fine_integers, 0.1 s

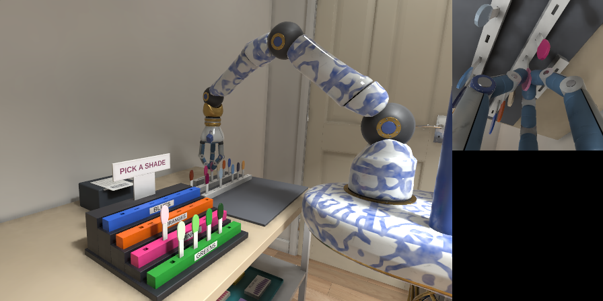R 606 -39 88, 1 0 -100, 100 1 1, 1, tips 0 -8 146, 6 6 145, -6 6 144. Base. Camera 28 758 325, 53 -83 -18, -84 -55 3
60579,-3913,8750,22129,22258,137,58,0,-805,14614,596,579,14474,-627,574,14444,0,0,0

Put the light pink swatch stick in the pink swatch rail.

60591,-3906,11623,22127,22257,144,856,0,1038,13458,-1004,-821,13174,1073,-726,13144,-8,-1,1
